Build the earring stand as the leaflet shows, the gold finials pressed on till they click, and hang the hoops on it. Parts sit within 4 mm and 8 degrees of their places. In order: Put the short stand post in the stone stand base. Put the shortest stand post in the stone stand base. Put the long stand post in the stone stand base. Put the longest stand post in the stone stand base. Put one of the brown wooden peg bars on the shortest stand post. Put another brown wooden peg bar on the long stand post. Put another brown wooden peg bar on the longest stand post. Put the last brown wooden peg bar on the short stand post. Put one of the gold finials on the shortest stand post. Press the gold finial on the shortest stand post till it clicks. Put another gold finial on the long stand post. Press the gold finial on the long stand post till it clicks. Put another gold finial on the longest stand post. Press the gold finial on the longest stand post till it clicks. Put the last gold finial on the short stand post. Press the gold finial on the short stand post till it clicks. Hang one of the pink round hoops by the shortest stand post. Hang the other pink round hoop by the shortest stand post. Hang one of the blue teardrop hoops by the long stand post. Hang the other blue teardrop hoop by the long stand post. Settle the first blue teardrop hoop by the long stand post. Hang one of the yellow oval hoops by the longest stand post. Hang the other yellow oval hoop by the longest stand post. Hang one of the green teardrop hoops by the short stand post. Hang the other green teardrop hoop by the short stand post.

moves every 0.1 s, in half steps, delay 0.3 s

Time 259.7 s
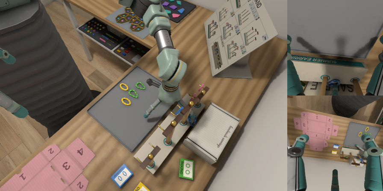C559 R430565286500600500586500551142t500418647i571541647m429541647e364517265 L523667331504600497503503600142t500609627i594445629m404445628e499589397

L479498516
L475496520
L472496523
L471496521
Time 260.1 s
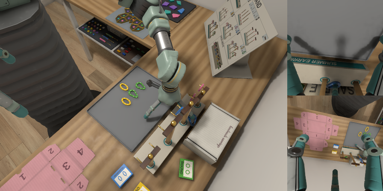C559 R430565286500600500586500551142t500418647i571541647m429541647e364517265 L523669331504600497503503600142t500609627i594445629m404445628e498590397

L471498521
L472496520
L472494520503502503500
L474492521504500504500
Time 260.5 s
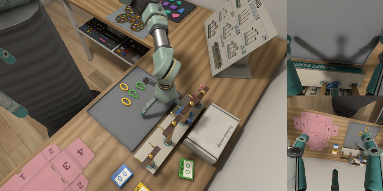C559 R430565286500600500586500551142t500418647i571541647m429541647e364517265 L519669335505600497503503600142t500609627i594445629m404445628e499589402

L474488521505500506500
L474488521504500507500
L472488520504500507500
L472488520505500509500
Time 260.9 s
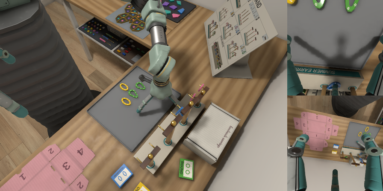C559 R430565286500600500586500551142t500418647i571541647m429541647e364517265 L515669338503600498504502600142t500609627i594445629m404445628e499588405

L474488521505500509500
L474488521505500509500
L474492521505500509500
L474500519
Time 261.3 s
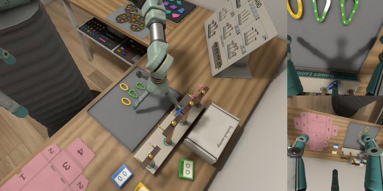C559 R430565286500600500586500551142t500418647i571541647m429541647e364517265 L511667341500600500504500600142t500609627i594445629m404445628e500587408

L475510517503500506500
L478516517
L479518516
L478518517
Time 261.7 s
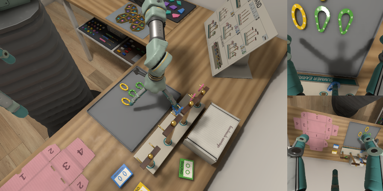C559 R430565286500600500586500551142t500418647i571541647m429541647e364517265 L507666345495600504504497600142t500609627i594445629m404445628e500586410

L477516516
L475510517
L475506520
L472502523
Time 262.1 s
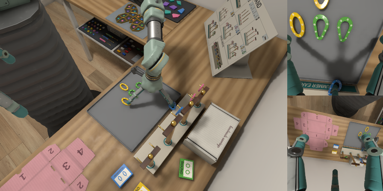C559 R430565286500600500586500551142t500418647i571541647m429541647e364517265 L503669348493600504504496600142t500609627i594445629m404444628e499587411

L471502524m503502503
L469502523
L471500524m504503504
L469500523m504503504
